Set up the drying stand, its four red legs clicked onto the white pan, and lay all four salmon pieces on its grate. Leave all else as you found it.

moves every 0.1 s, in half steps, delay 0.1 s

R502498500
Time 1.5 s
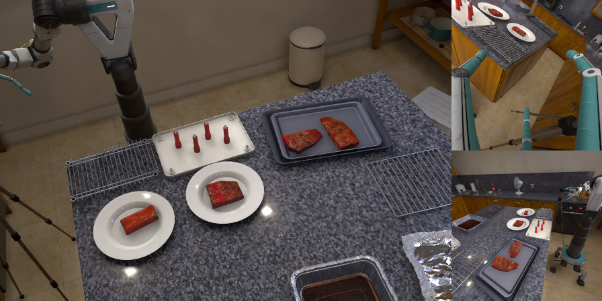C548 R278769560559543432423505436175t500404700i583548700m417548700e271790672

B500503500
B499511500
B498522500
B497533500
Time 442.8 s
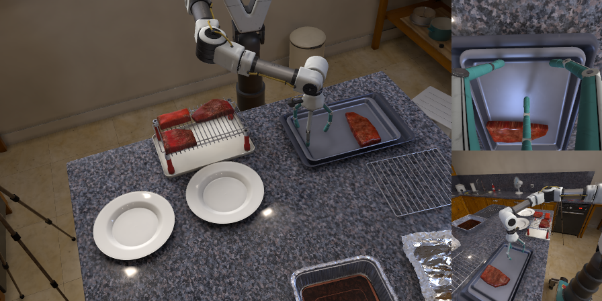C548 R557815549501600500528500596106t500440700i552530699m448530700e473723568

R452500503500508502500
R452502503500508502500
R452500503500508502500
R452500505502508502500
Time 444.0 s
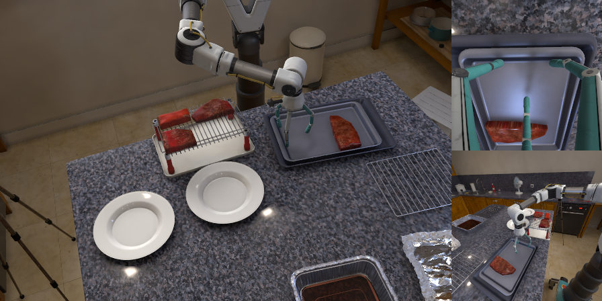C548 R540815549500600500536500593107t500439700i552530699m448530700e456721567

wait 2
R498500500
R488500501
R478500503502504500500t500499500
R486496505
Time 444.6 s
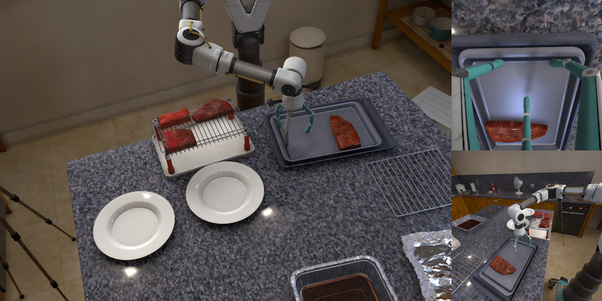C548 R540815549500600500536500593107t500440700i552530699m448530700e454721567

R500490504
R514472505
R522452505
R524432505498500500500t500501500
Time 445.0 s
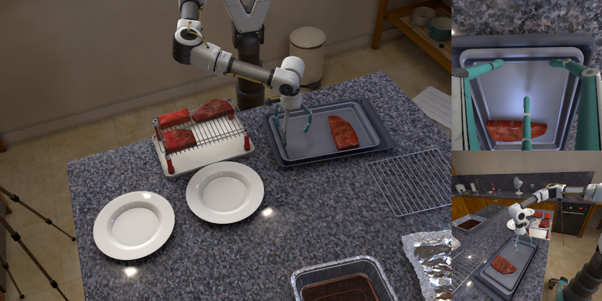C548 R539813550500600500537499593107t500439700i552530699m448530700e454721567

R524424507498496500500t500502500i497498500m502499500
R531426508494488498500t500501500i499499500m501500500
R539438512492476498500t500505500i493496500m507496500
R543456514488468497500t500502500i499499500m502499500
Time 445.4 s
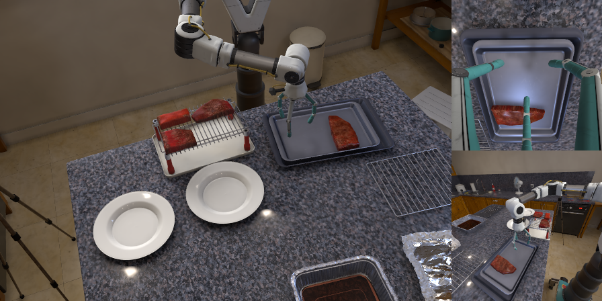C548 R544800550501600498534501594105t500440700i550529699m449530700e457713567

R545472513486462497500t500503500i496498500m503498500
R547480513484460495500i502501500m499501500
R547482513484458495500
R547484513484458495500
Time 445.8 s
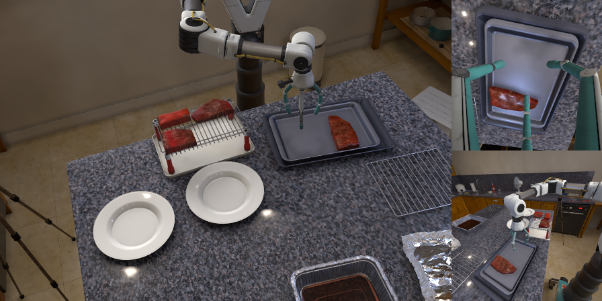C548 R552795552505599490511509599098t500443700i547527699m452528700e462710567

R547486515484458495500m499500500
R547486513486458495500
R545484513486458495500
R545484513484458495500
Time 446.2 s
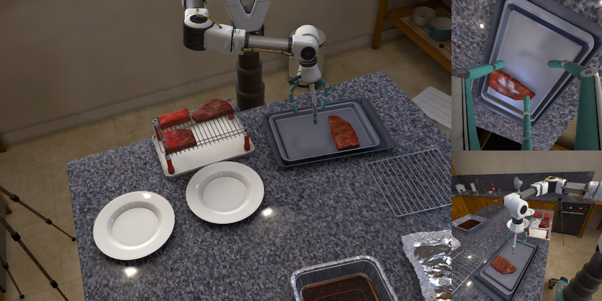C548 R560793553510598484489517598099t500444700i549528699m452528700e464709567

R545484513484458495500e510490501
R545486513484458495500e508492502
R545486511486458495500e506492502
R543488512486462495500
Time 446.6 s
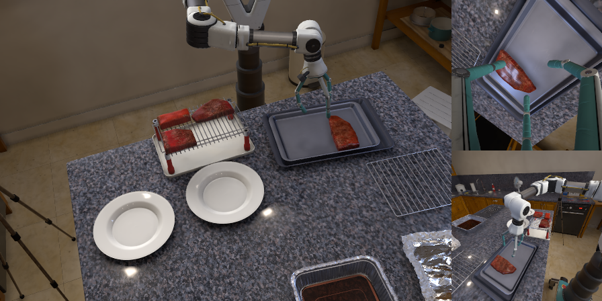C548 R568790555518596478465527590099t500444700i549528699m452528700e467707568

R539486510486466495500
R531488510490472495500
R522492507492480496500
R512496503496488498500
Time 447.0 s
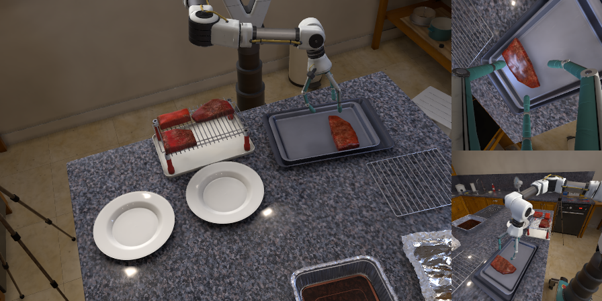C548 R576787556527593475447536577099t500444700i549528699m452528700e469706568

R506498504
hold
hold
hold
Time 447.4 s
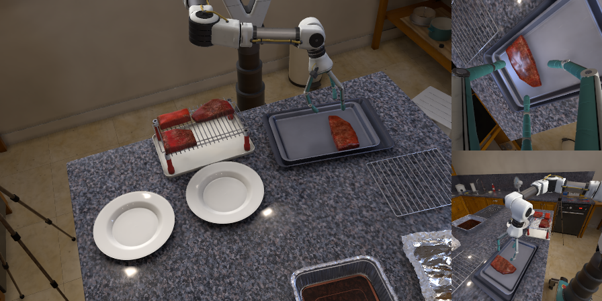C548 R577787556528593475444537574099t500444700i549528699m452528700e469706568

R506504498500490504500t500497500i503502500m497502500
R510512493502480508500t500492500i507504500m493504500
R513518489503470512500t500487500i512507500m488507500
R515522487505464516500t500488500i511506500m489506500
R515524487503460516500
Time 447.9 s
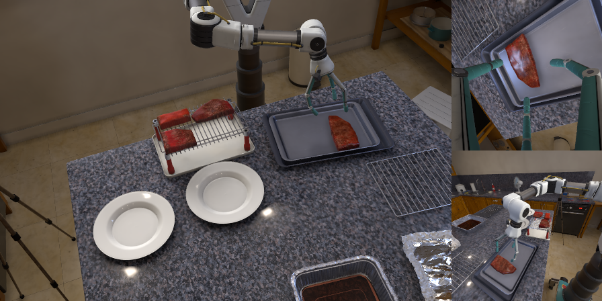C548 R578790555526594480433533567121t500433700i558533700m442533700e472709568

R517524487503460516500
R517524485503460516500
R517524485505460516500
R517524485503460516500
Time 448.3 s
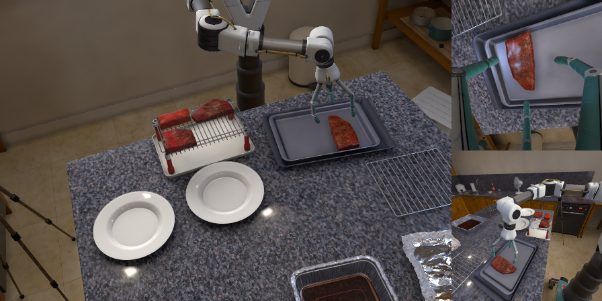C548 R580794553521597487418525552130t500428700i562535699m438536700e477712569

R517524487503460516500
R517524487503460516500
R517524487503460516500
R517526487503460516500
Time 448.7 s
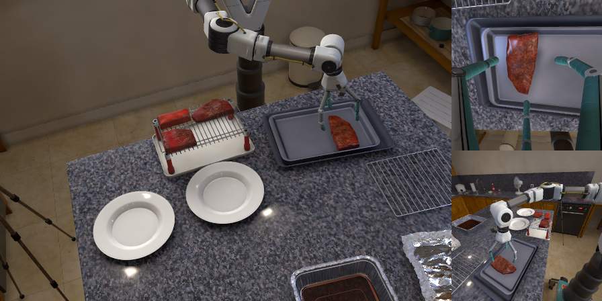C548 R582799550513599495405514528130t500428700i562536699m438536700e488717572

R517526487503460516500
R515524489503462516500
R516528491503466514500
R512540493501476510500
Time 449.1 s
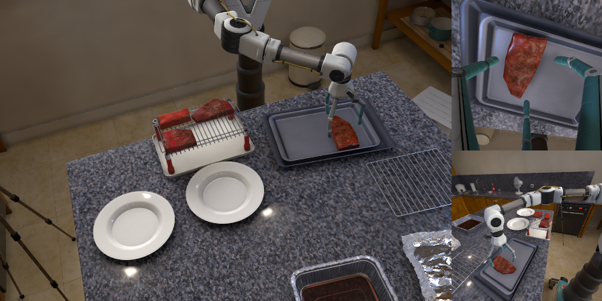C548 R584803548505600499400505507130t500428700i562536699m438536700e496719575

R506554498500486506500
R502556500
R500546502t500502500i497499500m502499500
R502528502t500508500i492496500m507496500
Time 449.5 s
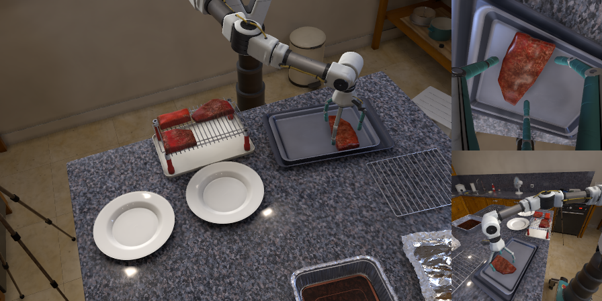C548 R585812547500600501400500496130t500428700i562536699m438536700e503725579

Rt500512500i489494500m510494500
R500504502t500512500i489494500m510494500
Rt500512500i489494500m510494500
R498500504t500512500i490494500m510494500
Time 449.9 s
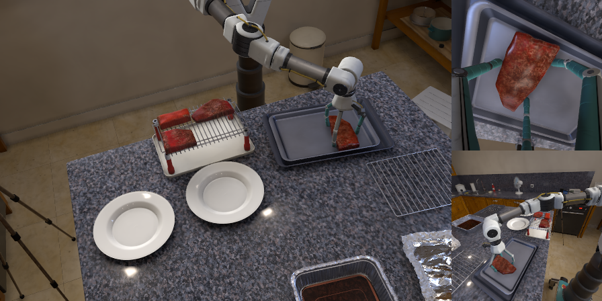C548 R585816547500600500400500495109t500438699i552531699m447530700e504727579

R498500506t500499500i489493500m510494500
R498500508t500498500i490493500m510494500
R499500510i490493500m510494500
R499500510t500501500i490493500m510494500
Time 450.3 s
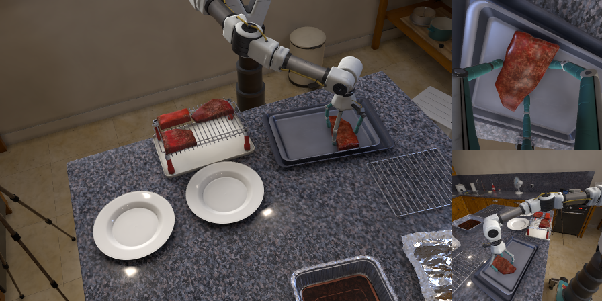C548 R585816547500600500400500496100t500438699i546527699m454527700e503727579

R501500510t500501500i490493500m510494500
R501500510t500505501i496497500m504497500
R501500510t500512500i492495499m508494499
R501500510t500517500i487492498m513491498
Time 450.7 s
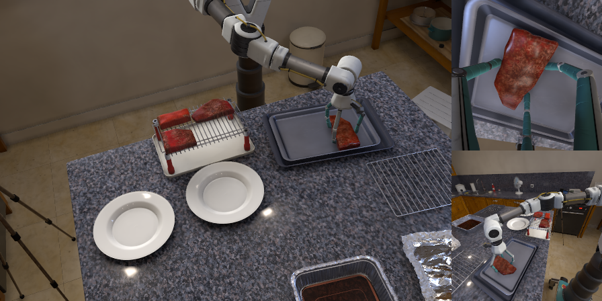C548 R585816549500600500400500496092t500436699i541524700m460524700e502726579

R499500510i486492498m514491498
R499500510t500515500i486491498m514491498
R499500510t500515500i486491498m513491498
Rt500515499m512491498
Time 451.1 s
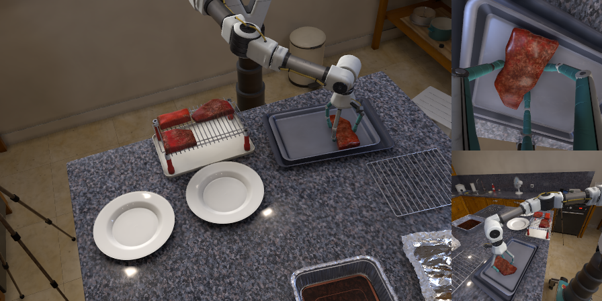C548 R585816550500600500400500496081t500442699i536522699m465522699e502726578

Rt500515499i486491498m512491498
Rt500515499m512491498
Rt500515499i486490497m512491497
Rm512491497
Rt500515499i486490497m512491497
R500498504m512491498
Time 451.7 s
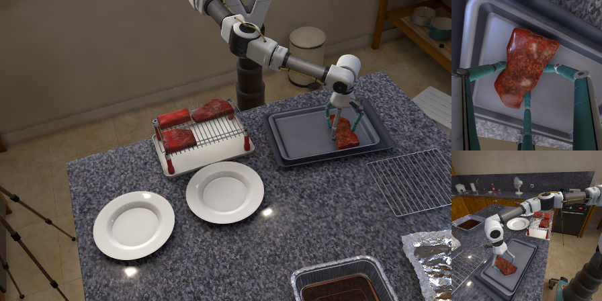C548 R585816550500600500400500496072t500447699i532520699m469520699e501726578

hold
hold
Rt500515500i487491498m511491498
Rt500515499
Rm511491497
Rt500515499i487490497m512490497
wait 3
R500486502
R500474502
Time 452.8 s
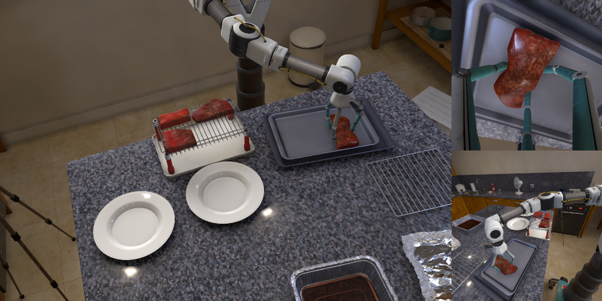C548 R585816550500600500400500496066t500450699i529519699m472519699e501726578

R500458504t500515499i488491498
R500450508m511491498
R501448510t500515499i488490498m510491498
R501452510t500515498i489490497m509491498
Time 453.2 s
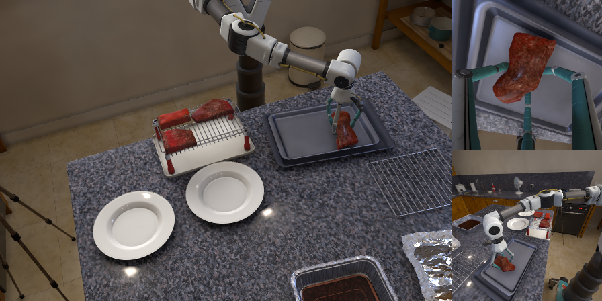C548 R585808551500600500400500496057t500453699i525518699m478517698e500722577

R500468508
R500482504t500511499i494493498m503495499
Rt500509500i496494499m500496500
Rt500507500i498495500m498497501
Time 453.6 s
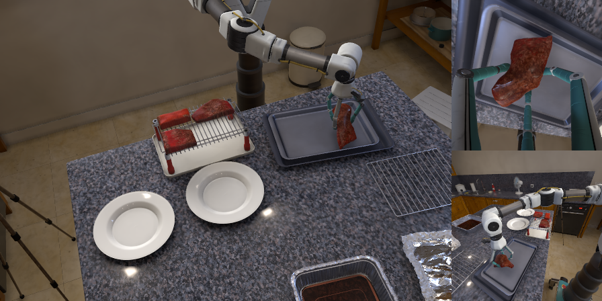C548 R585805551500600501400500496053t500455699i524518699m480515698e500720577

Rt500507500i498495500m498497501
Rt500506499i498495499m498497500
Ri498495499m499497500
Ri498495499m499497500
Rt500507500
R498494506
R497490514i497495499
R493486518t500510499i494493498m503495498
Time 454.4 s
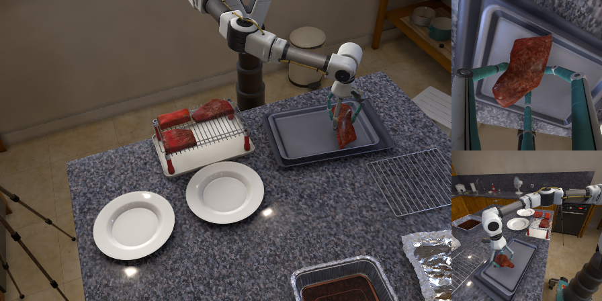C548 R584805551500600501400500496062t500452700i528520700m475518700e499720577

R493484522t500512499i491491498m506493498
R493486518t500512498i490491497
R497490514t500510499i492492498m503495499
Rt500508499i494493498m500496500
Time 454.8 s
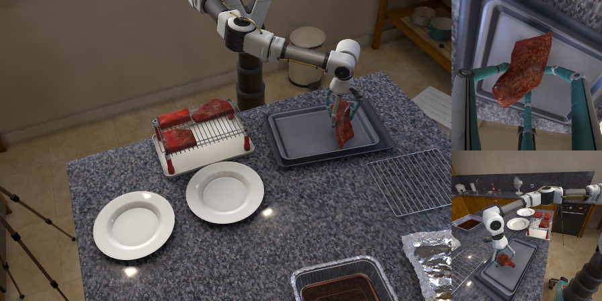C548 R583803554500600500400500496058t500454700i528519700m478516699e497718576

Rt500506500i495494499m499497500
Ri496495499m498498500
Rt500506500
Rt500506499i496495498
Rm499497500
R502496502498500498500t500507499i494494498m501496500
R504494496497506490500t500511499i489491498m505494499
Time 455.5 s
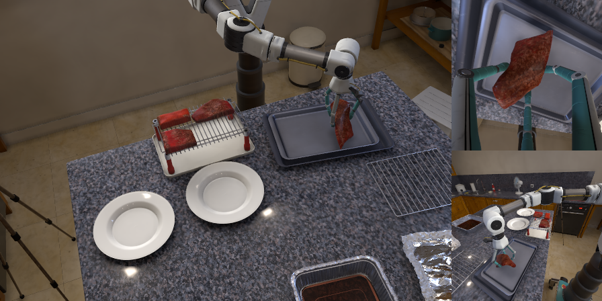C548 R583803555500600501400500496063t500453700i530520700m476517699e497718575

R505494490497514480500t500516498i484488496m511491497
R507492486499520474500i484488496m510491497
R509492483498522472500t500511499i490491497m504494499
R511492485499524474500t500508499i493493498m500497500
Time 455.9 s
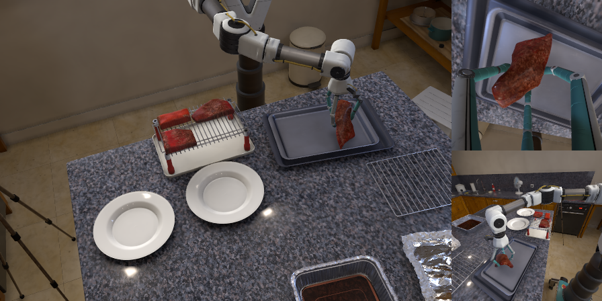C548 R585802552511599499401511504051t500457699i525518699m482513698e489719572

R513494487499524476500t500507500i495494499m498498501
R515494489499526478500t500506499i496494499m498499500
R518494491497528480500i497494499
R518496493497530482500t500506499i498494499m499498500
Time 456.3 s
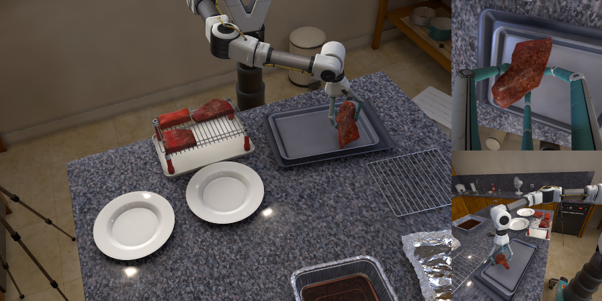C548 R588802549524597496404524516055t500456700i525519700m479515699e484721571

R520496495497532484500m499498500
R520498497499532486500t500506500i498494499
R522496495499532488500
R522496495499532490500
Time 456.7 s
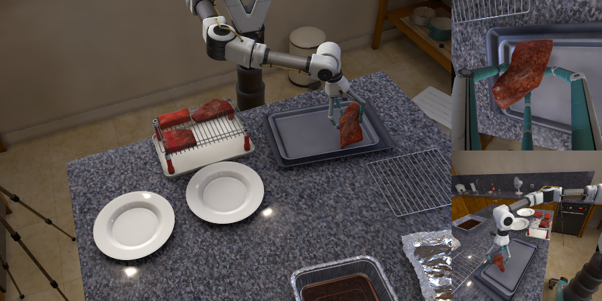C548 R592802547533594489413534536059t500454700i526520700m476516699e481721570

R522496493500532492500
R522496493500534492500m500497500
R522496491500534494500i498494499
R524496491500534494500
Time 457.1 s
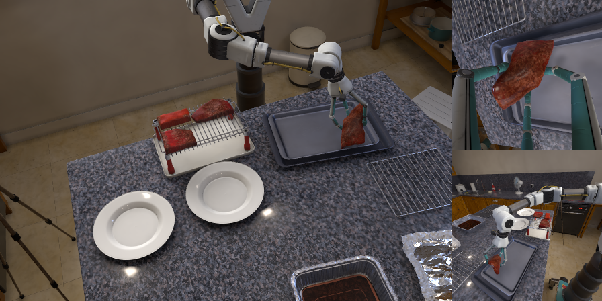C548 R595801545534592483423538550060t500453700i526520700m476517699e483721570

R521496489500534496500t500507499
R521496487502534496500
R519496485502534496500
R519498485504534496500
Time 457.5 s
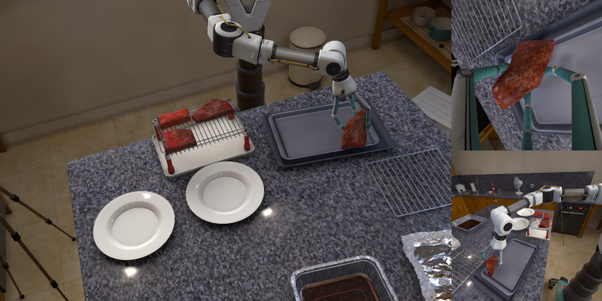C548 R599801542533592477436540566060t500454700i527521700m476517700e488720572

R519498485504534496500
R517498485504534496500
R517496485502532496500
R513496485502530496500
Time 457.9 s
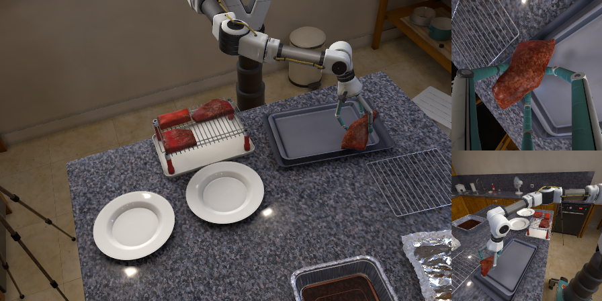C548 R602801539530591473452539579061t500454700i527521700m475517700e493720574

R513496487502524496500
hold
R504496498500506498500
hold
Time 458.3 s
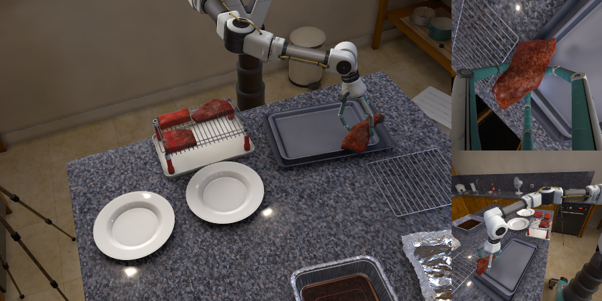C548 R604801536528591470466539586061t500454700i527521700m475517700e497720576

hold
R500496502500500500500
hold
hold
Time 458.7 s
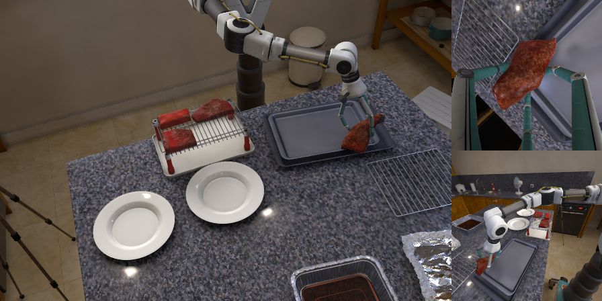C548 R604801536528591470467539586061t500454700i527521700m475517700e497720575

R504498494502510498500
R507498486504522494500
R509498479506530492500
R509498477507532490500
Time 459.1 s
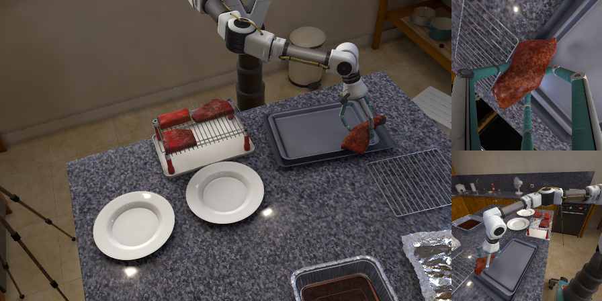C548 R605802534528591469477537590061t500454700i527521700m475517700e499720576

R509498477507532490500
R507500478507532490500
R507500478505532490500
R505500476505532490500
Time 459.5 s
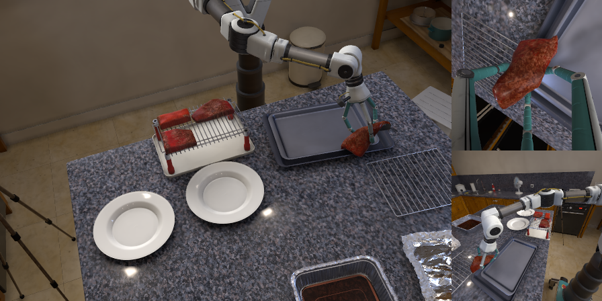C548 R606802529527591468498533594061t500454700i527521700m475517700e502722578

R505498476505532490500
R503498476505532490500
R501498476505532490500
R499500474503532490500
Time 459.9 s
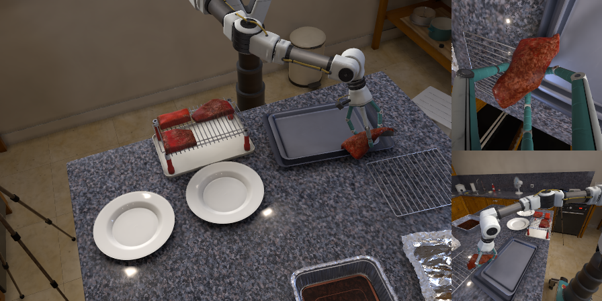C548 R606802524526590467518529594061t500454700i527521700m475517700e504723579

R497500474503532488500
R497500476505532488500
R495500476505532488500
R493500476505530488500
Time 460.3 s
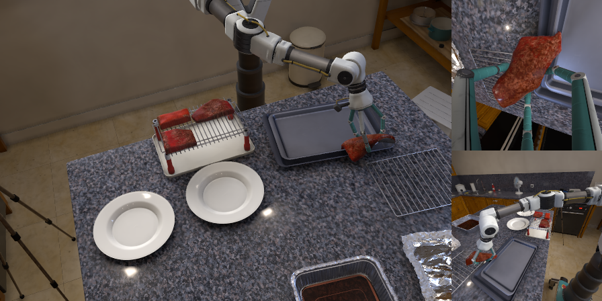C548 R606803519526590464539524589061t500454700i527521700m474517700e506723580

R491500476505530488500
R489500475505532488500
R487500475505532488500
R487500477505530488500
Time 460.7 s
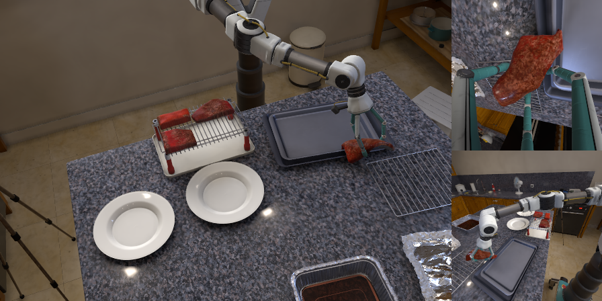C548 R604803515526589463555518582061t500454700i527520700m474518700e506724580

R485500477507530488500
R483500479507530488500
R481500479507532488500
R479500479507532488500
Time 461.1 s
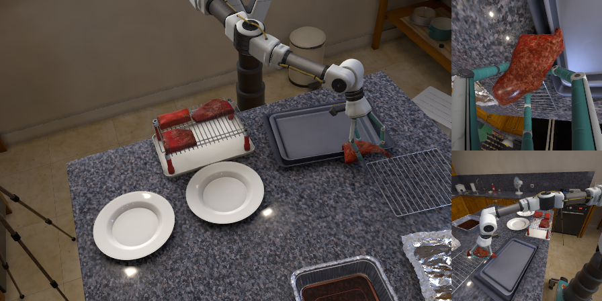C548 R601804510525589462572509569060t500454700i526520699m474518700e505725580

R479500479507530488500
R477500481509530487500
R477500483509530487500
R475500483507530488500
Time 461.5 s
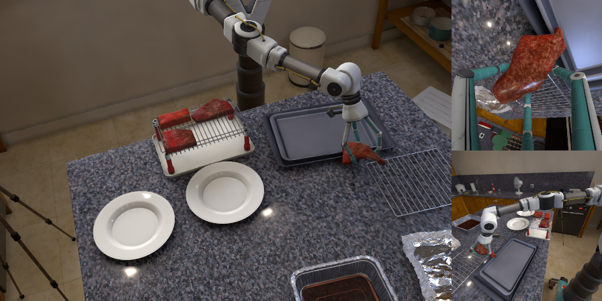C548 R597804506525589462584499554060t500454700i526519699m474518700e503725579

R475502485507530486500
R475502485507530486500
R475502487507528488500
R479502489505524490500
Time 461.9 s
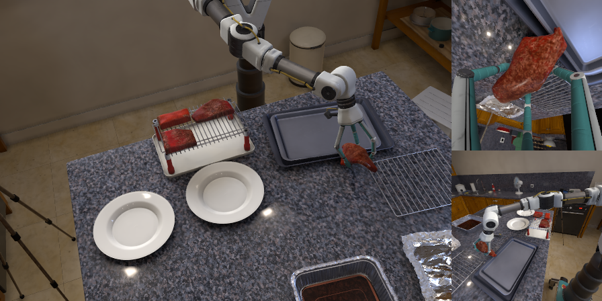C548 R593805503525589462592491539059t500454700i526518699m474518700e500726577

R488500495504514494500
hold
hold
R498498504
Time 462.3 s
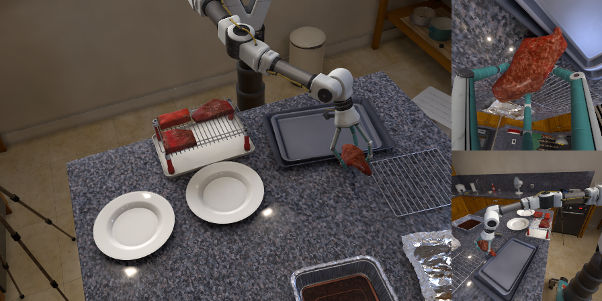C548 R591805502525589462594487531059t500455700i525518699m474518700e498726576

hold
hold
hold
R494492500502506496500
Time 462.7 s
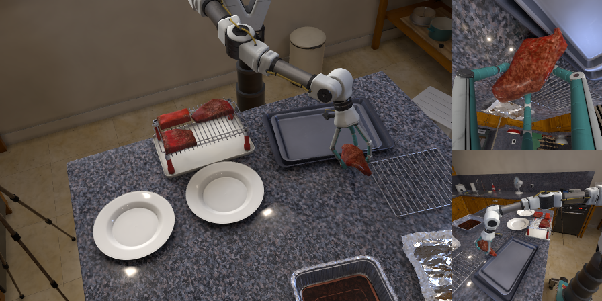C548 R591805502525589462594487531059t500455700i525518699m474518700e497726576

R488486499504512492500
R482484495505516490500
R480484495505518490500
R480484495505518490500
